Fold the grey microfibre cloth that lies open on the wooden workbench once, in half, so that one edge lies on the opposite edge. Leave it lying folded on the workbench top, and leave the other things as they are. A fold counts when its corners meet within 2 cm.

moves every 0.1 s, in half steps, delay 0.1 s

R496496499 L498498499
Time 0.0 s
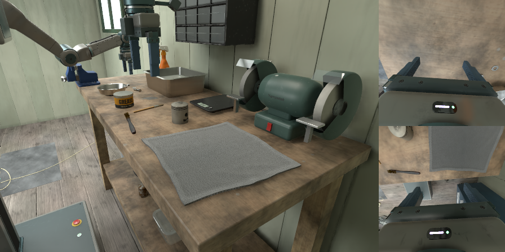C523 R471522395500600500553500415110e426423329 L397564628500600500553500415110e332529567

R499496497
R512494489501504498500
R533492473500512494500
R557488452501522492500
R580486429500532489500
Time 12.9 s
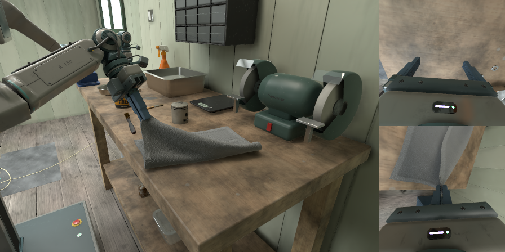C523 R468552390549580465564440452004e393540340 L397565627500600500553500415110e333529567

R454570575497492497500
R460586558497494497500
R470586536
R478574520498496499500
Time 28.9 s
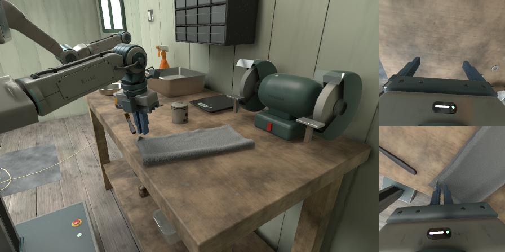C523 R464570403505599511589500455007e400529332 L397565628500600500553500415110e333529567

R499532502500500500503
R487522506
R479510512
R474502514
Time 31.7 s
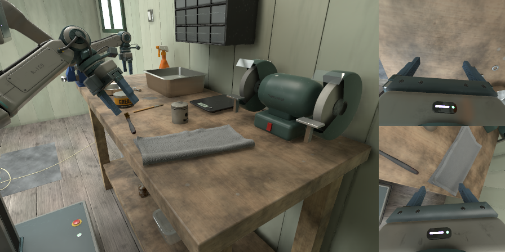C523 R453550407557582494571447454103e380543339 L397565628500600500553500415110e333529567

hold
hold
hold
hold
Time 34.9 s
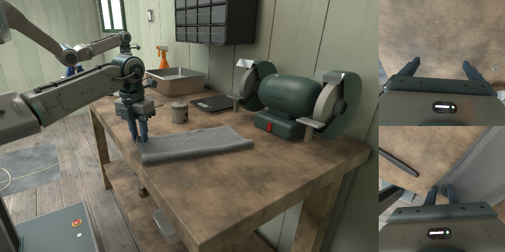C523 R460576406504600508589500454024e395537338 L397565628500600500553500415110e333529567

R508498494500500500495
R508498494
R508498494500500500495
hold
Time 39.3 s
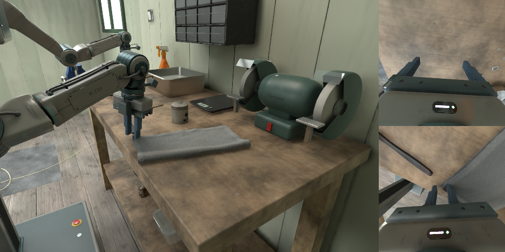C523 R452574410488599506588514455024e396542346 L397565628500600500553500415110e333529567

R480504508
R488508504
R496510501
R498508499
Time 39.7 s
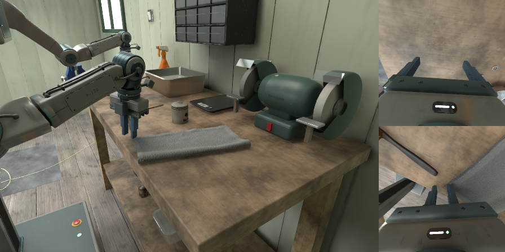C523 R450575412488599506588514454024e394544347 L397565628500600500553500415110e333529567

hold
hold
hold
R499472497
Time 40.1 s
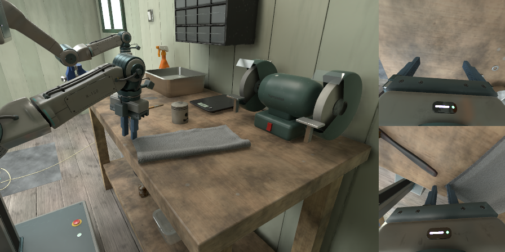C523 R450576412488599506588514454024e394544347 L397565628500600500553500415110e333529567

R498442493502500501540
R498404487502500501540
R496378475500500500540
R492364463500500500540
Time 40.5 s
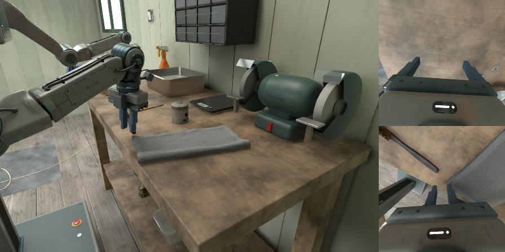C523 R450564410488599507588514454030e400537341 L397565628500600500553500415110e333529567

R488364451500500500540
R485384446500500500540
R484408443500500500540
R483432452499500502540
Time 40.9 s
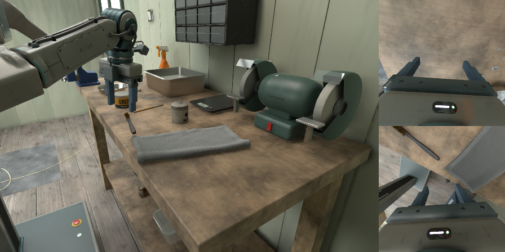C523 R449546402488599506588513454090e410511323 L397565627500600500553500415110e333529567

R488456468499500502520
hold
R496490494
hold
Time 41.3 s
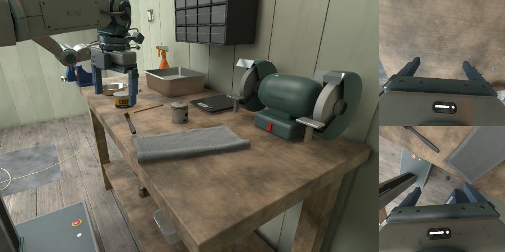C523 R448540399487599506588514454110e413492315 L397565628500600500553500415110e332529567

hold
hold
hold
hold
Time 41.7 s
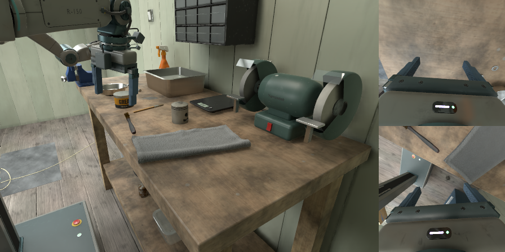C523 R448540398487599506588514454110e413490314 L397564627500600500553500415110e333529567

hold
hold
hold
hold
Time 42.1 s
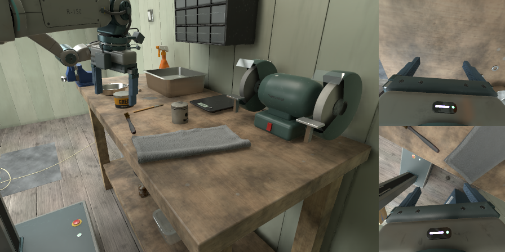C523 R448540398487599506588514454110e413490314 L397565628500600500553500415110e333529567

hold
R497496497
hold
hold
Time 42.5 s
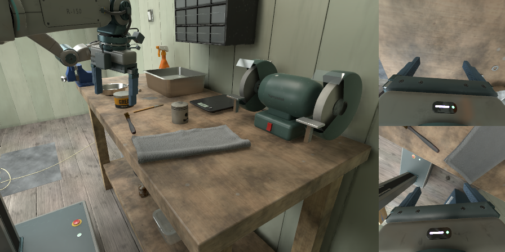C523 R448540398487599506588514454110e413490314 L397565627500600500553500415110e333529567

hold
hold
hold
hold
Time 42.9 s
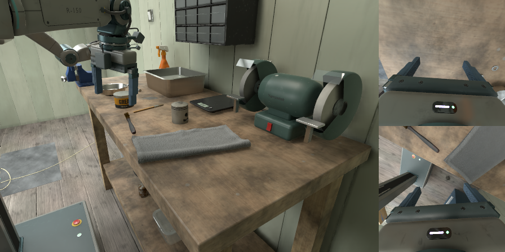C523 R448540398487599506588514454110e413489314 L397565627500600500553500415110e333529567

hold
hold
hold
hold
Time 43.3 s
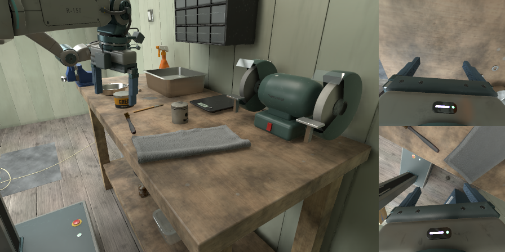C523 R448540398487599506588514454110e413489314 L397565627500600500553500415110e333529567

hold
hold
hold
hold
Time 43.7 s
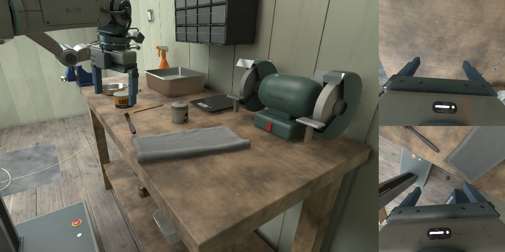C523 R448540398487599506588514454110e413489314 L397565627500600500553500415110e333529567

done
